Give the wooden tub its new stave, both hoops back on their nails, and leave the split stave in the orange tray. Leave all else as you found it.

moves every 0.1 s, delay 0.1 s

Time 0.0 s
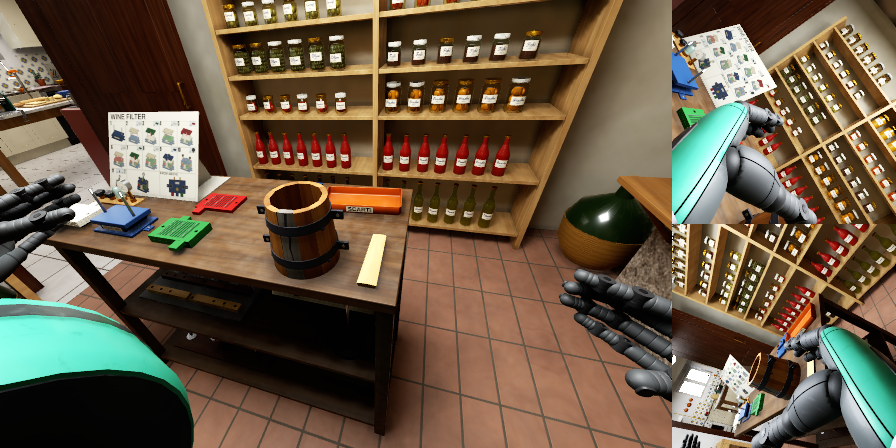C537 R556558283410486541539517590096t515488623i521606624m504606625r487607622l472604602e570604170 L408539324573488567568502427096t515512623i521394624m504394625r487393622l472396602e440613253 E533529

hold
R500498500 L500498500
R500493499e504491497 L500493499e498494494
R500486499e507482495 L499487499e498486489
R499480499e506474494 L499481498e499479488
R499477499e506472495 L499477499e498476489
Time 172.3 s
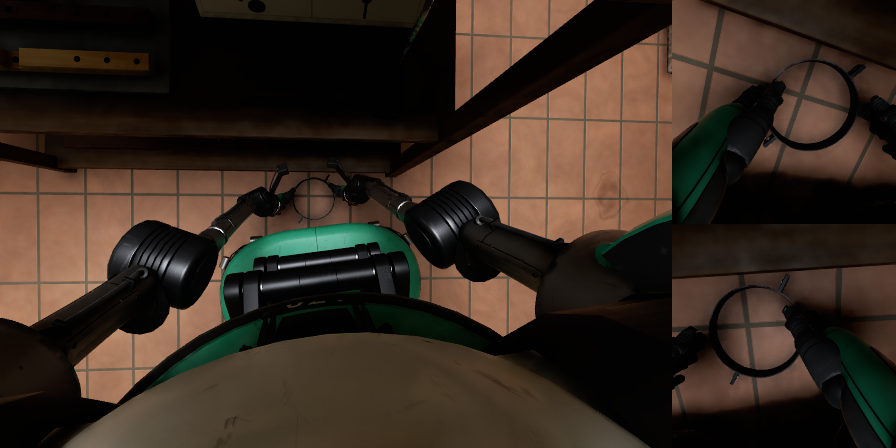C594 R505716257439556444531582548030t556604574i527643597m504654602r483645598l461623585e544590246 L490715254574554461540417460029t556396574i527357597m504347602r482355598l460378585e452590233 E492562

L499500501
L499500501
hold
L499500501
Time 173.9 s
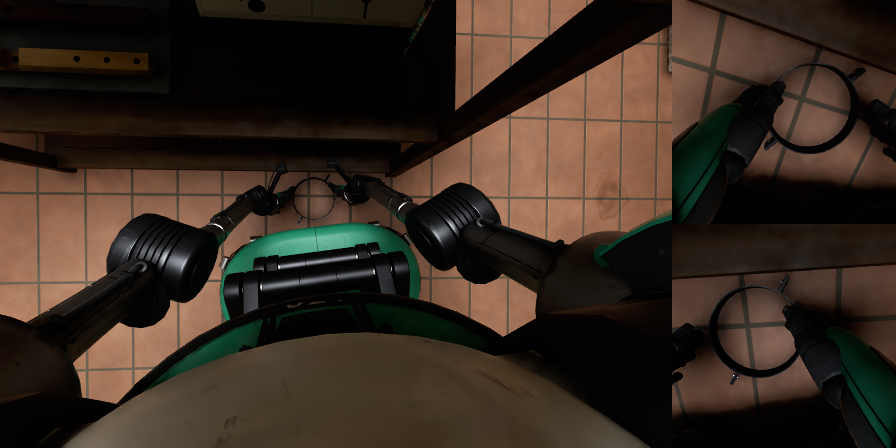C594 R505715257439556444531582548030t556604574i527643597m504654602r483645598l461623585e545590245 L489715255574554461539417460029t556396574i527357597m504347602r482355598l460378585e452589235 E492562

R496498500500500502500 L504498500501500498500e495500502
R497498498500499503500 L504498499500500497500e496500502
R496498499e499499503 L504498500500500497500e497500502
R497498499500500502500e497498507 L503497500e499499502
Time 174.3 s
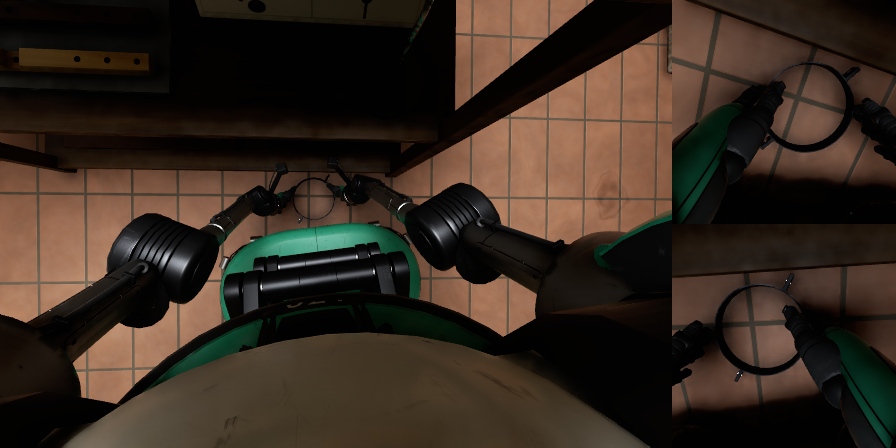C594 R504715256437554444528583548030t556604574i527643597m504654602r483645598l461623585e545590244 L490714255576553461537417459029t556396574i527357597m504347602r482355598l460378585e452589235 E492562

R497497500500500502500e496497507 L503497500501500498500e501499502
R498498498 Le502499501
R498499500499500501500
Rm501499501 L501500500m501500500
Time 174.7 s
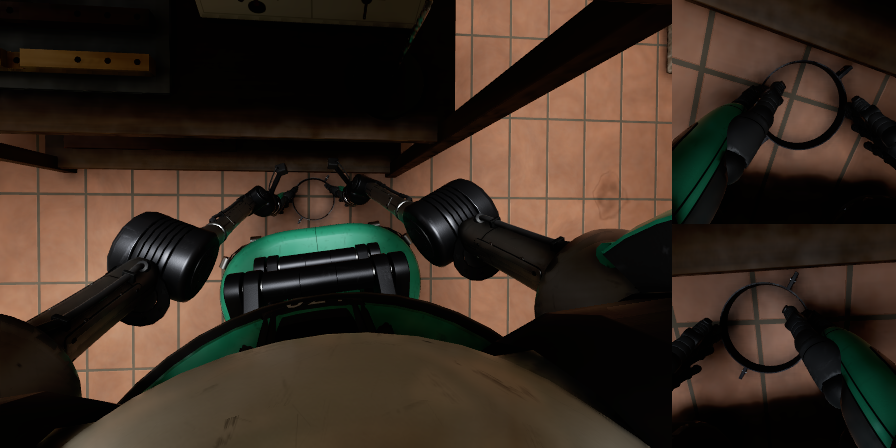C594 R503714256436552444526584548030t556604574i527643597m504655601r483645598l461623585e544589246 L491714255577551462535416458029t556396574i527357597m504347602r482355598l460378585e453589236 E492562

hold
hold
Rm502498502 Lm501500500
hold
Rm502497503
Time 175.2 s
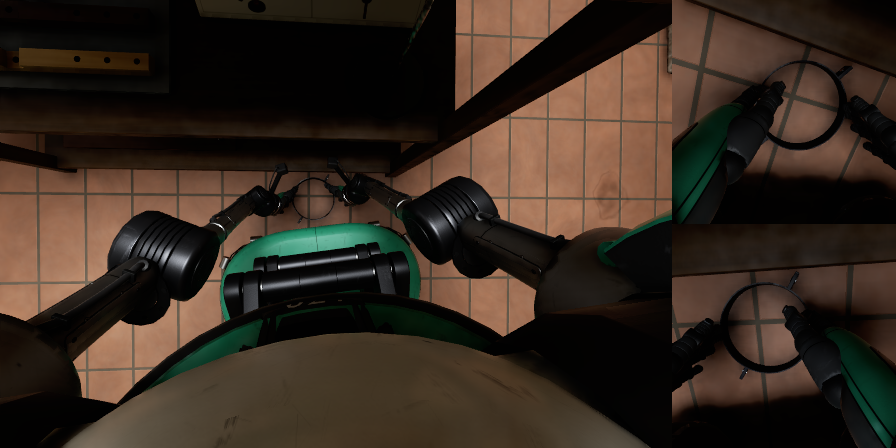C594 R503714256436552444526584548030t556604574i527643597m504654600r483645598l461623585e543589247 L491714255577551462535416458030t556396574i527357597m504346601r482355598l460378585e453589236 E492562

R499499499 L501498500500501499500
R498498499500499502500 L502498500500501498500m501501500e498502495
R497497499500499503500m502497504 L503497500e497502493
R496497499 L503498499500500498500m501501501e497502495
R496497499499500503500 L503497500500500498500m501502502
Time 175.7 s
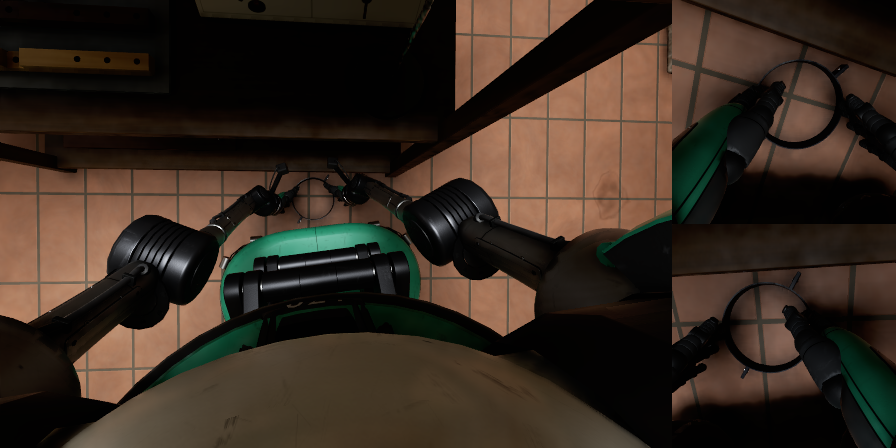C594 R502714256436552443525584548030t556604574i527643597m503654601r483645598l461623585e544590247 L492713255577550461534416458030t556396574i527357597m504346600r482355598l460378585e452590235 E492562

Re504502496 L502498500500500498500m501502502
R498498498m504496504 Le499500501
Lm502501501e500499505
Rm505496504 Lm501500501e502498507
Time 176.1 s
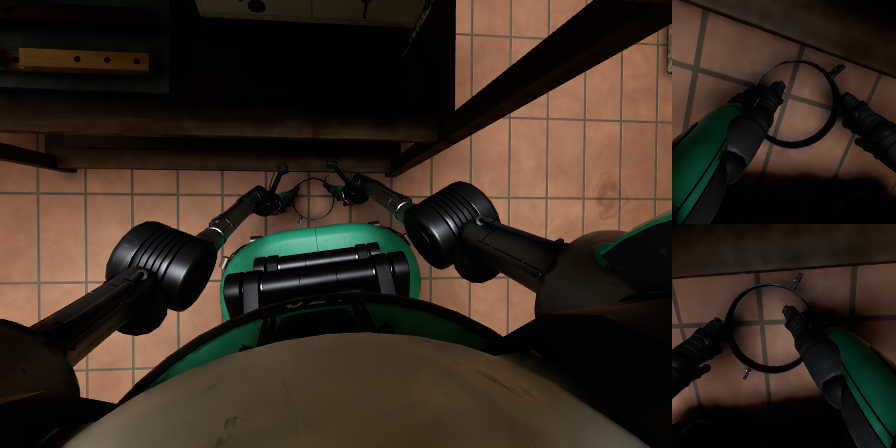C594 R502714257435552444525584549030t556604574i527643597m503654601r483645598l461623585e544590246 L493713255578550462533416458030t556396574i527357597m504346600r482355598l460378585e452590233 E492562

Rm505496504 Le502498507
Rm505496505 Lm501501502e502498507
Lm502502503
Rm506495506
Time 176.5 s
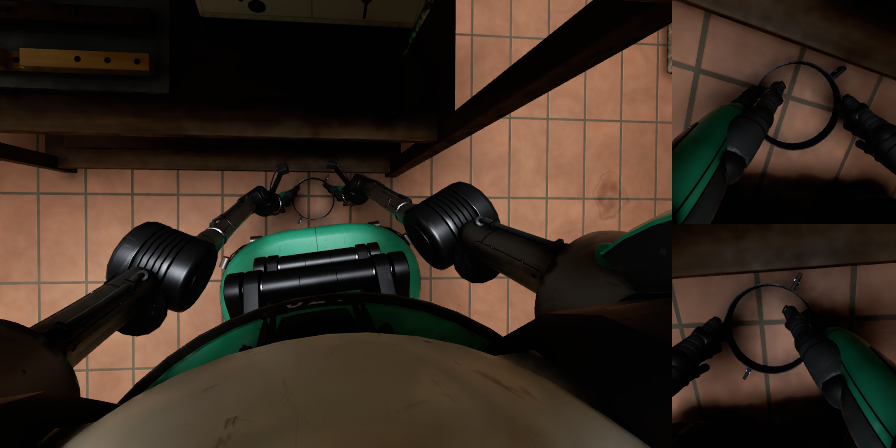C594 R501714257435552444525584549030t556604574i527643597m503654600r483645598l461623585e544590246 L492713256577551463534416457029t556396574i527357597m504347603r482355598l460378585e452590233 E492562

hold
R500496499 L500496499m502500500
R500493499499499501500m506494507 L499492497497501496500m503500499
R501488498499499500500 L498485496496501496500m503498498
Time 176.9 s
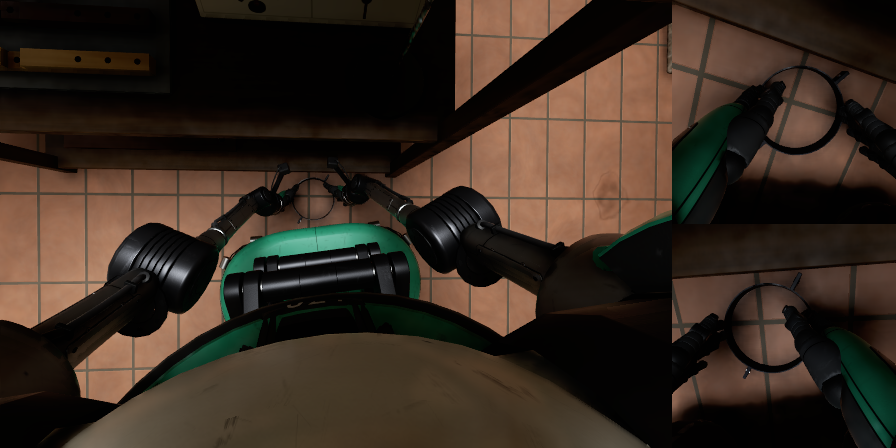C594 R502713257435551444525584548030t556604574i527643597m504654601r483645598l461623585e545590244 L492714257576554464537418456027t556396574i527357597m503351607r482355598l460378585e452590232 E492562

R505481499500499498500m502498502 L495479495497501499500m502496496
R515482498501498496500m497503497 L487481497499503502500m499497497e472500472
R524488496502495495500m496504495e529499480 L478488493499506504500
R533496495503492495500m496503496 L469495492500509504500
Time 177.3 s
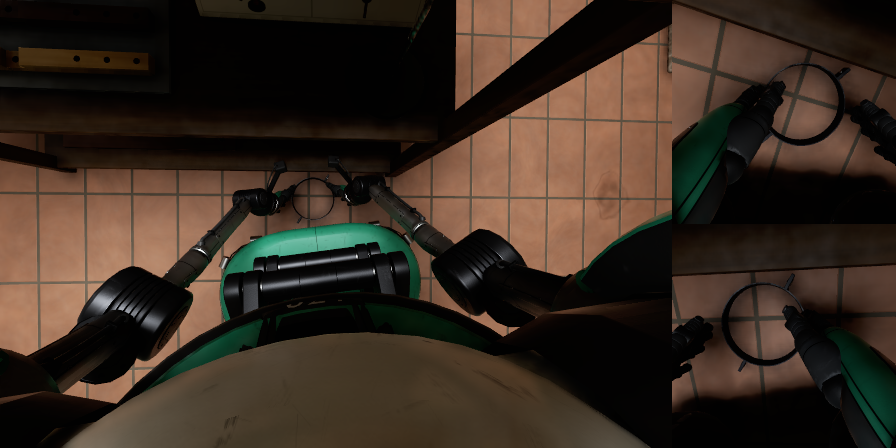C594 R506707256439555443528582549029t556604574i527643597m507651605r483645598l461623585e556593229 L488707254574555460538418457029t556396574i527357596m506347603r482355598l460378585e442593217 E492562

R540501493503490495500 L463500491501511505500m499500499
R544503492504489494500 L460504490502513505500
R545504492504488494500 L459505490502513506500
R544504492504487494500 L459504490502513506500
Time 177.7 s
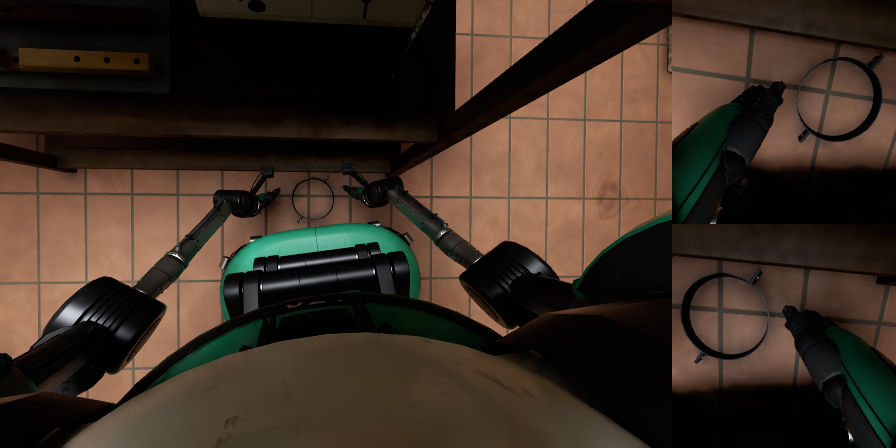C594 R522708253452563439527577558030t556604574i527643597m504653602r483645598l461623585e567592225 L473708250562560451536421450029t556396574i527357596m504347602r482355598l460378585e433592214 E492562

R544504492504487494500 L459504489502513506500
R544503491504488494500 L460504489502513506500
R543501490504490495500 L462504489502512506500
R541495489503493496500 L467503488502511506500
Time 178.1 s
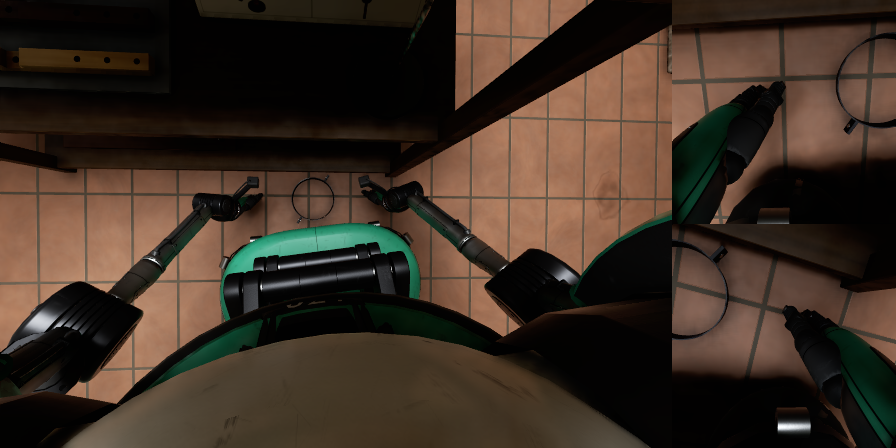C594 R541710250469570436523571566030t556604574i527643597m504653602r483645598l461623585e575590222 L456710246547567443533426441029t556396574i527357596m504347602r482355598l460378585e426590213 E492562

R539488487502496496500 L473502486502510505500
R536481485 L478501484501508505500
R535477483499501498500 L482500483501507505500
R534474482499503499500e536476483 L485499483501506504500
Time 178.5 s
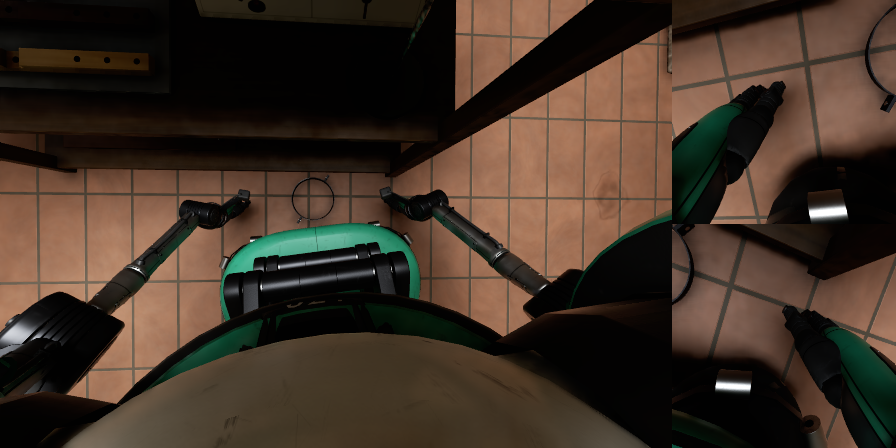C594 R557704245476573436523568570030t556604574i527643597m504653602r483645598l461623585e587584215 L445711240534571439531430436029t556396574i527357596m504347602r482355598l460378585e421588210 E492562

R534473482499504499500 L485499482501506504500
R533473482499503499500 L486500483501506504500
R531474484499503499500 L486500484501506504500
R525480487 L489500487501505503500
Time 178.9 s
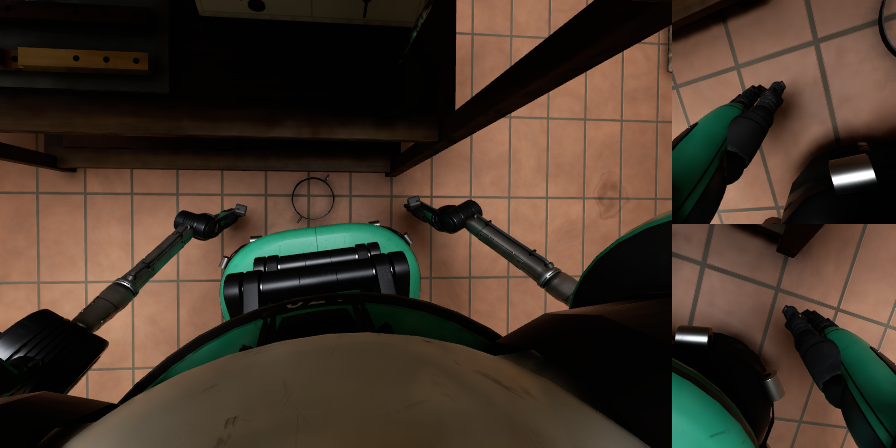C594 R570693237475573437527568568030t556604574i527643597m504653602r483645598l461623585e601574208 L439711233525574438529433432029t556396574i527357596m504347602r482355598l460378585e417586205 E492562

R517486491499502500500 L492500491501503502500
R509493495 L496500495500502501500
hold
hold
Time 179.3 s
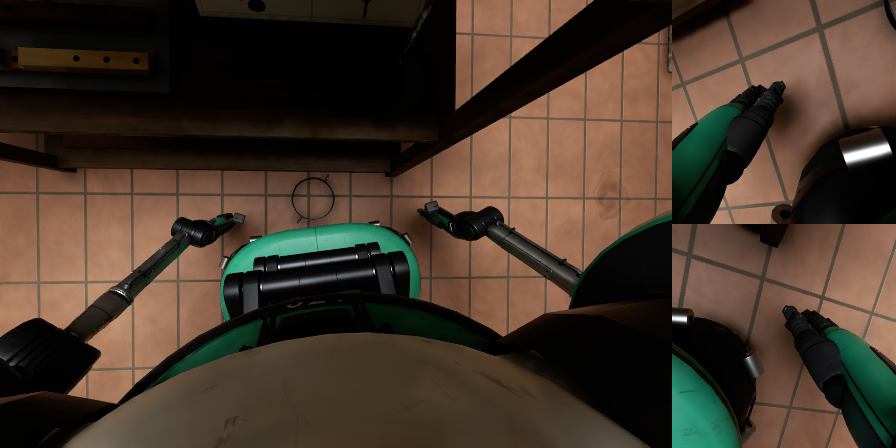C594 R576688234474573437529568567030t556604574i527643597m504653602r483645598l461623585e607566206 L436711230520575437528434430029t556396574i527357596m504347602r482355598l460378585e416585202 E492562

hold
B500499500
B499492500
B498480500
B496467499
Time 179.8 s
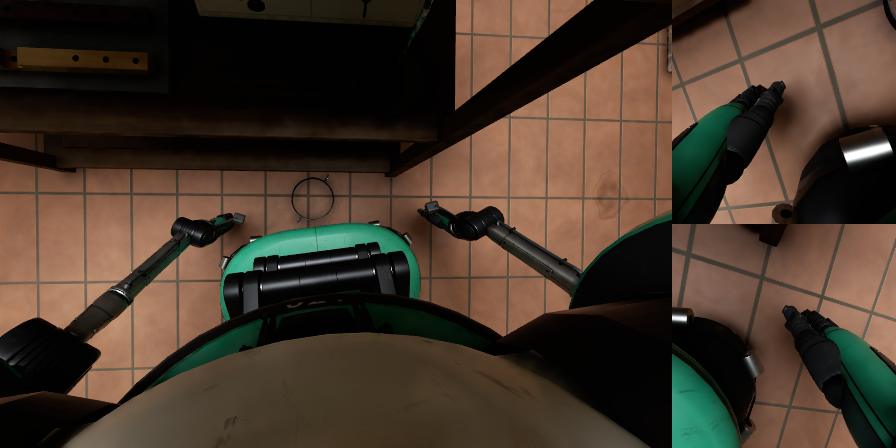C594 R577688234474573437529568567030t556604574i527643597m504653602r483645598l461623585e608566206 L436711230520575437527434430029t556396574i527357596m504347602r482355598l460378585e416585203 E492562

B494456499
B493447499
B492442500
B492439499
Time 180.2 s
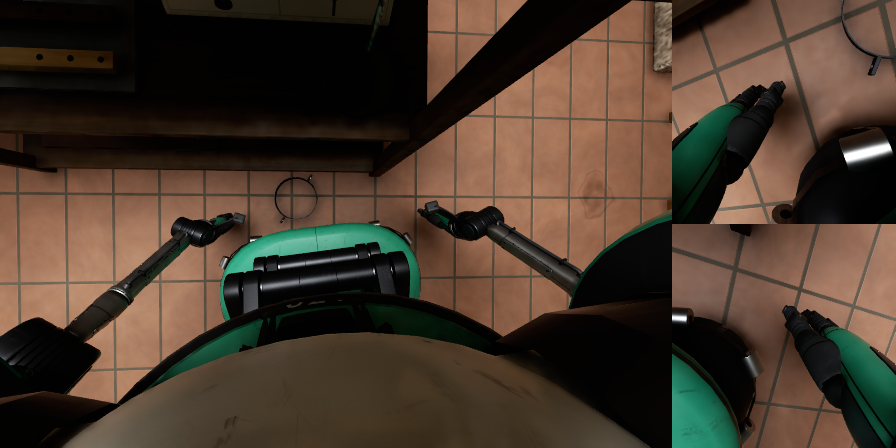C594 R577688234474573437529568567030t556604574i527643597m504653602r483645598l461623585e607566206 L436711230520575437528434430029t556396574i527357596m504347602r482355598l460378585e416585203 E492562

B492440499
B493443499
L500500500 B494450499
B495459499
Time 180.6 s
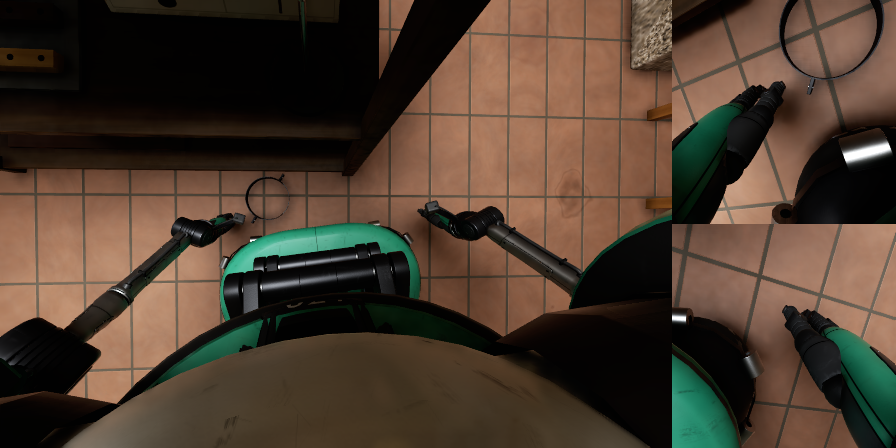C594 R576689234473573437529569567030t556604574i527643597m504653602r483645598l461623585e607566206 L435711230520575437528434430029t556396574i527357596m504347602r482355598l460378585e415585203 E492562

B496471500
B498484500
B500489500
B502481500
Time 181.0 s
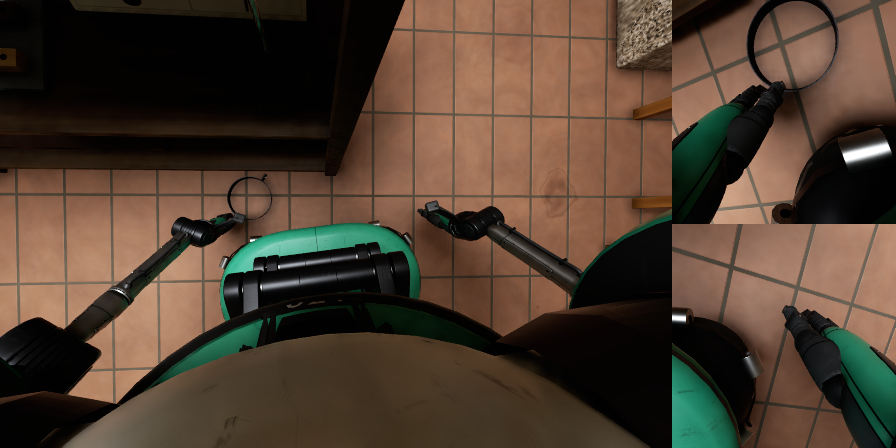C594 R576689234473573437529569567030t556604574i527643597m504653602r483645598l461623585e607566206 L435710230520575437528434430029t556396574i527357596m504347602r482355598l460378585e415585203 E492562

B504466500
B505455500
B505453500
B504460501
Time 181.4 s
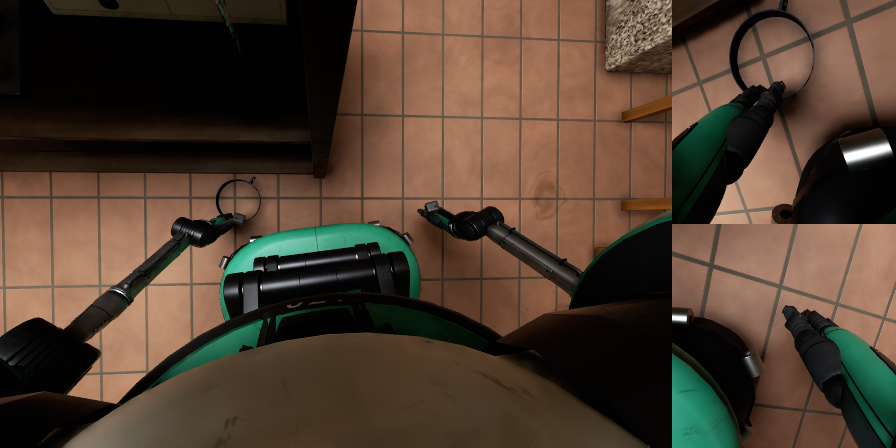C594 R576689234474573437529568567030t556604574i527643597m504653602r483645598l461623585e607566206 L436711230520575437528434430029t556396574i527357596m504347602r482355598l460378585e415585203 E492562

B503476500
hold
hold
hold
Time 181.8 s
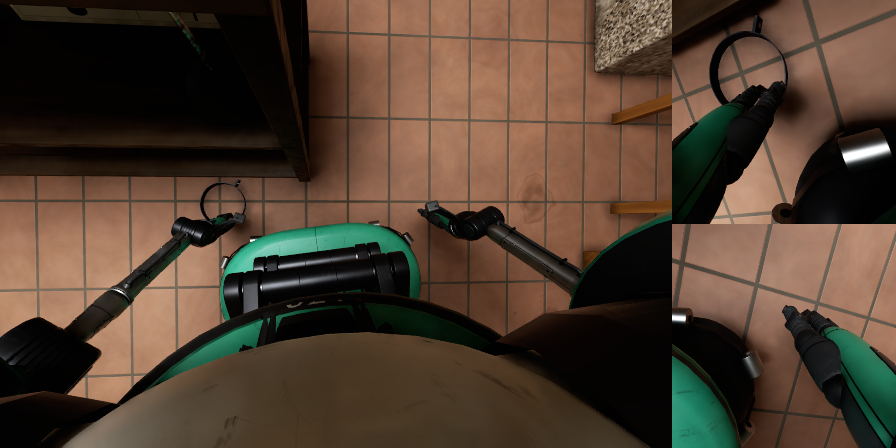C594 R576689234473573437529569567030t556604574i527643597m504653602r483645598l461623585e607566206 L435710229520575437528434430029t556396574i527357596m504347602r482355598l460378585e415585202 E492562

hold
hold
hold
hold
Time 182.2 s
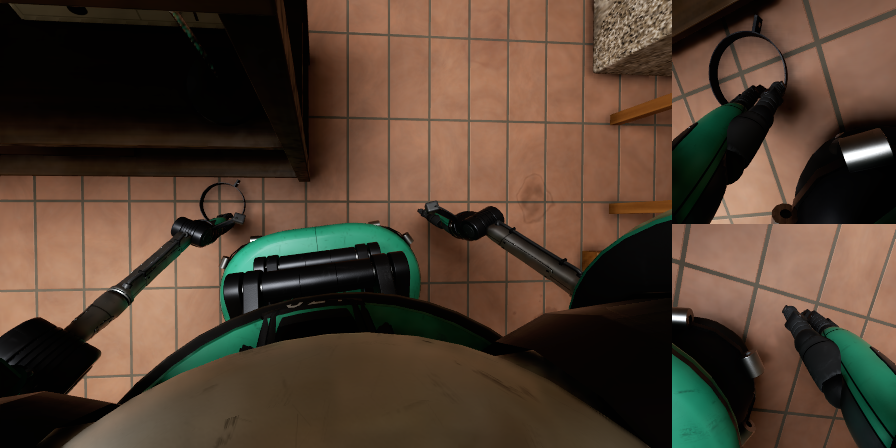C594 R576689234474573437529568567030t556604574i527643597m504653602r483645598l461623585e607566206 L436711230520575437528434430029t556396574i527357596m504347602r482355598l460378585e415585203 E492562

Li500501501m500507507
hold
Lm499507507
Li500500501m499508506
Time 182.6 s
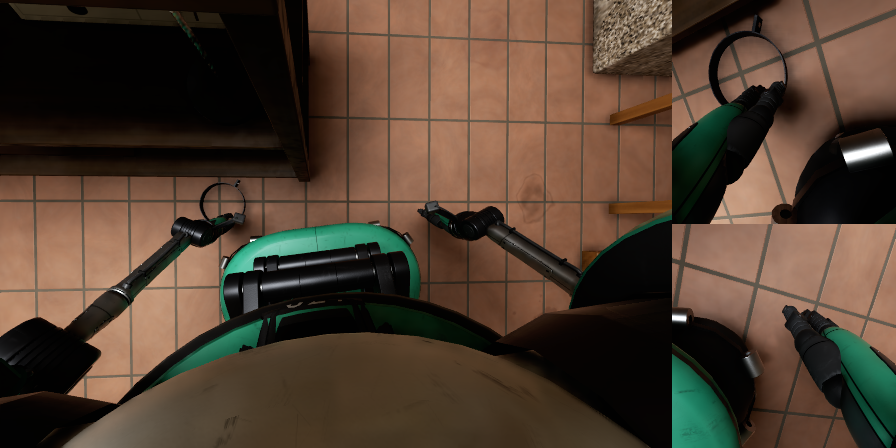C594 R577689234474573437529568567030t556604574i527643597m504653602r483645598l461623585e607566206 L436711230520575437528434430026t556396574i527358597m504352607r482355598l460378585e416585203 E492562

Li500500501m500508506
Lm500508506
Li500499499m500508506
Lm500508505
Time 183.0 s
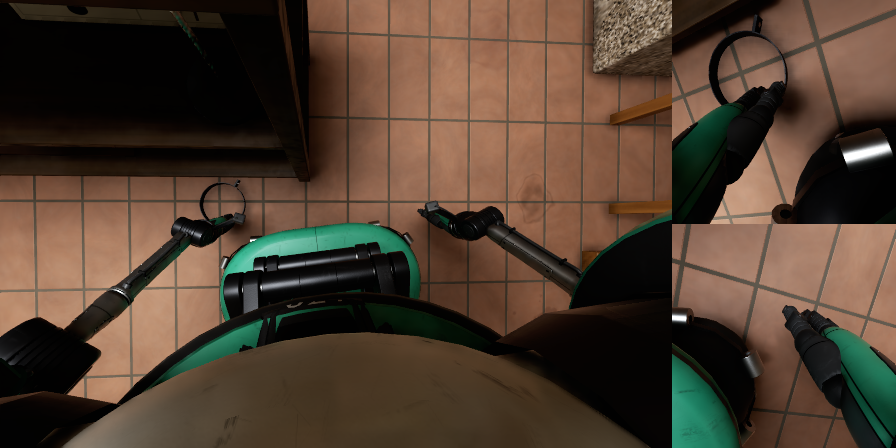C594 R577689234474573437529568567030t556604574i527643597m504653602r483645598l461623585e607566206 L436711230520575437528434430022t556396574i527358598m504361614r482355598l460378585e416585203 E492562

Lm500508505
Lm500507504
Lm500506503
hold
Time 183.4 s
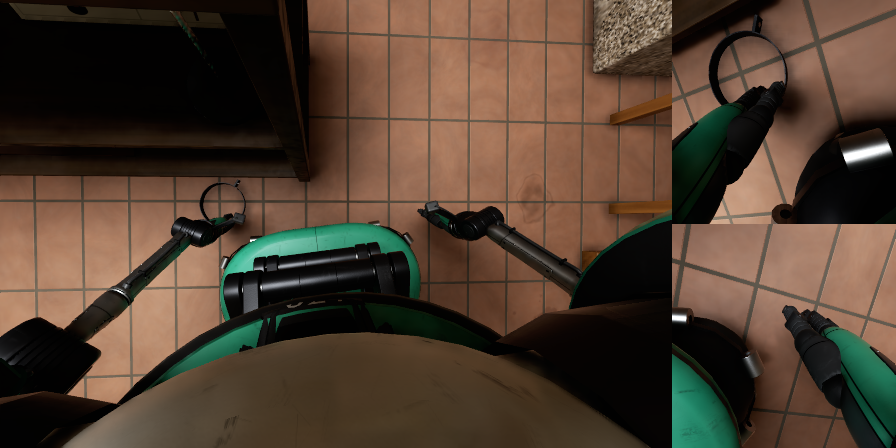C594 R577689234474573437529568567030t556604574i527643597m504653602r483645598l461623585e607566206 L436711230520575437528434430018t556396574i527357597m504371621r482355598l460378585e416585203 E492562

Lm500503501
L500501500m500503500
L499503500499500500500
L499508499498500499500m500503500
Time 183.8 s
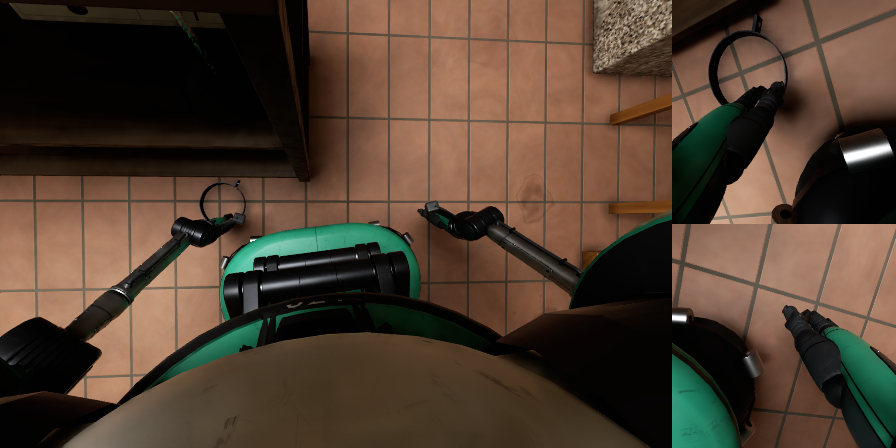C594 R577689234474573437529568567030t556604574i527643597m504653602r483645598l461623585e607566206 L436711230520575437528434430015t556396574i527357597m504377622r482355598l460378585e416585203 E492562

L498513499497500498500m500503501
L497516498497500498500
L497515499498500499500
L498513499498499500500
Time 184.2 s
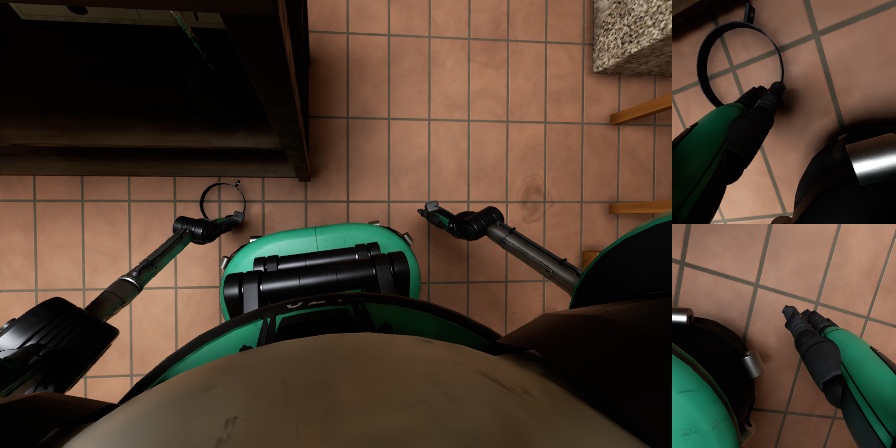C594 R577689234474573437529568567030t556604574i527643597m504653602r483645598l461623585e607566206 L435716229522572434526430433013t556396574i527357597m504380623r482355598l460378585e420588208 E492562

L499511500
L500509500500500500500
L500508500
L500508501
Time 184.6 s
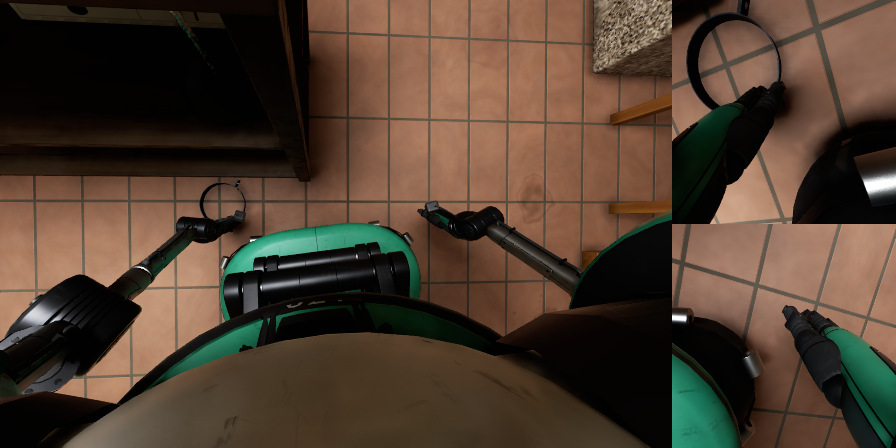C594 R577689234474573437529568567030t556604574i527643597m504653602r483645598l461623585e607566206 L435721228523571433526429434013t556396574i527357597m504380623r482355598l460378585e426590215 E492562

L499508500
L500506500
L500504500
L500503500
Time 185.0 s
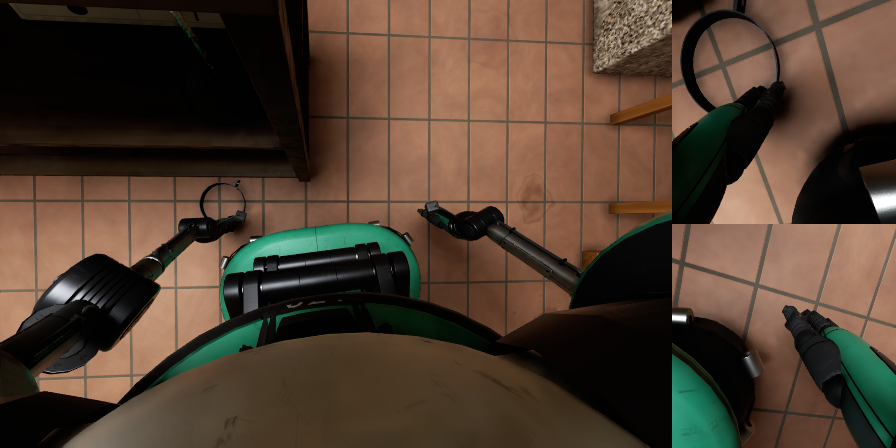C594 R577689234474573437529568567030t556604574i527643597m504653602r483645598l461623585e607566206 L435724229523571433526429434013t556396574i527357597m504381624r482355598l460378585e431591221 E492562

Lm501498498
Lm501495497
Lm501495497
Lm500494497
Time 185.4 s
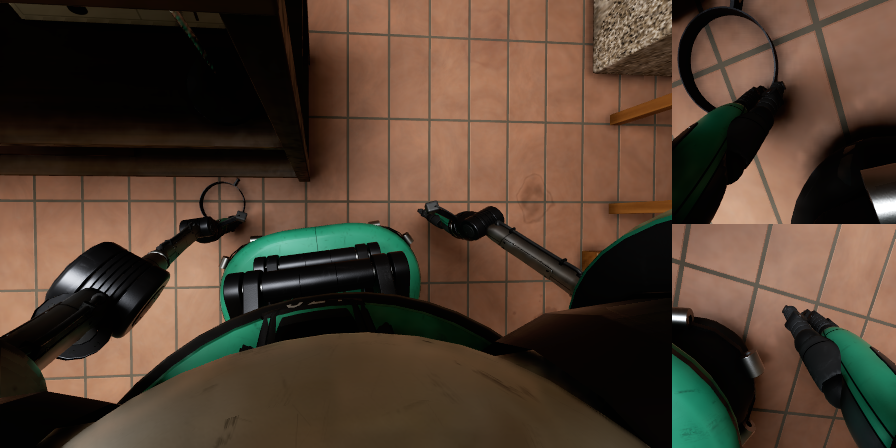C594 R577689234474573437529568567030t556604574i527643597m504653602r483645598l461623585e607566206 L435724229523571433526430434013t556396574i527357597m504380622r482355598l460378585e435591225 E492562

Lm500496499
Lm499498500
Lm499501502
Lm499503502
L500499499m499504502
L501499498m500502500
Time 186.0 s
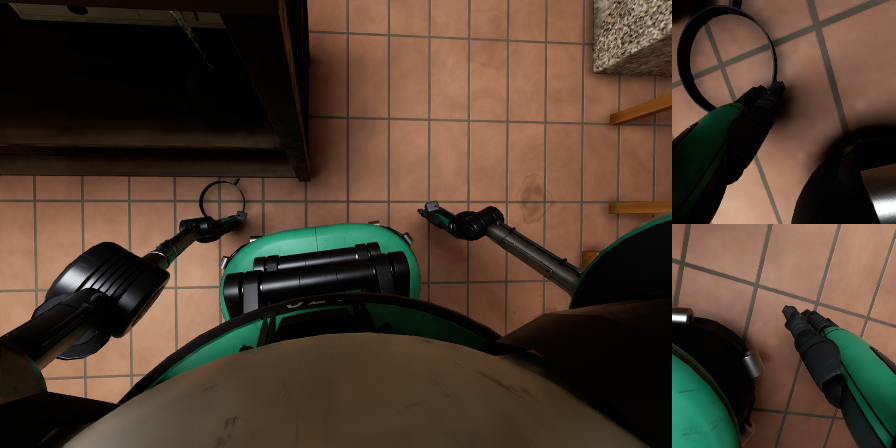C594 R577689234474573437529568567030t556604574i527643597m504653602r483645598l461623585e607566206 L435724229522571433526430434014t556396574i527356596m504379623r482355597l460378585e435591225 E492562

L501500497499500500500
L502500496m501499499
L502500496499500499500i500501501
L501500495498500499500
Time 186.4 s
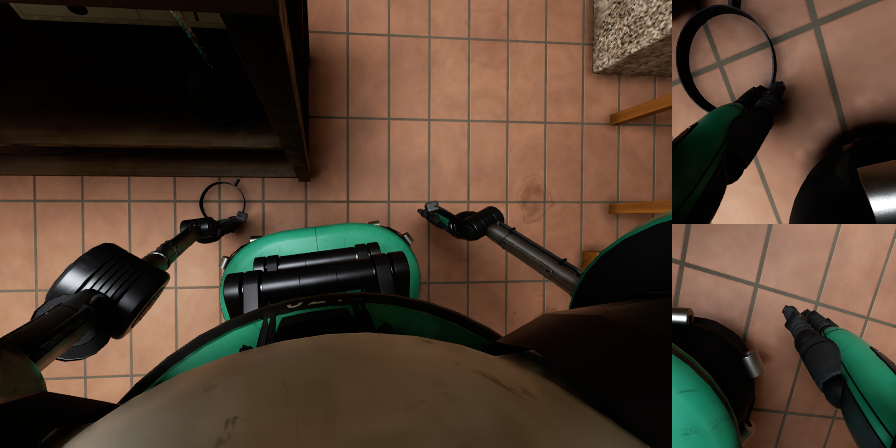C594 R577689234474573437529568567030t556604574i527643597m504653602r483645598l461623585e607566206 L435724228523570433526429434013t556396574i527356596m504381623r482355597l460378585e434591224 E492562

L502500497i500502502
hold
Li501501502
hold
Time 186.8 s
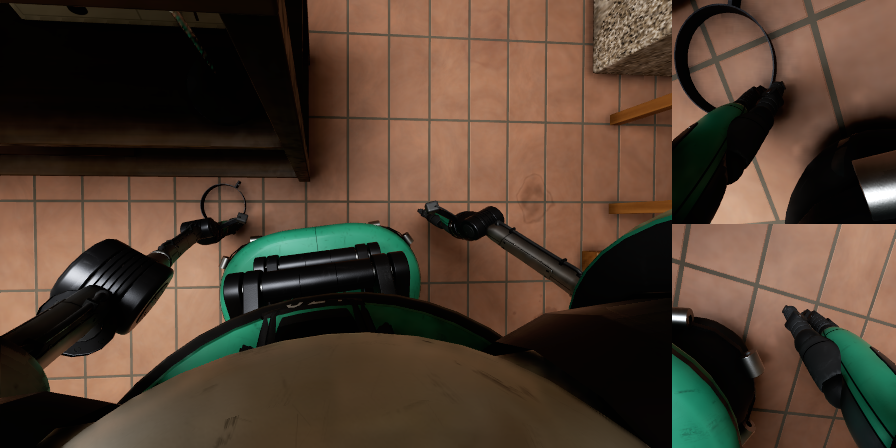C594 R577689234474573437529568567030t556604574i527643597m504653602r483645598l461623585e607566206 L436724226523569432526428435013t556396574i526357597m504380623r483355597l460378585e436591226 E492562

hold
Li501499498
Li501498497
Lm500491496
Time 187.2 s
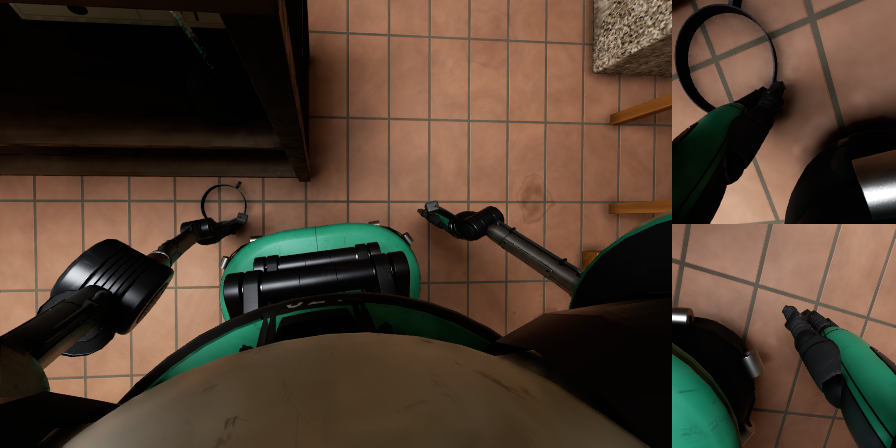C594 R577689234474573437529568567030t556604574i527643597m504653602r483645598l461623585e607566206 L436724226523569432526428436013t556396574i527357597m504380623r482355597l460378585e436591226 E492562

Li500500499
Li499501501m500491496
L500500500i499502502m501491496
Li498502503m501491496r499502502
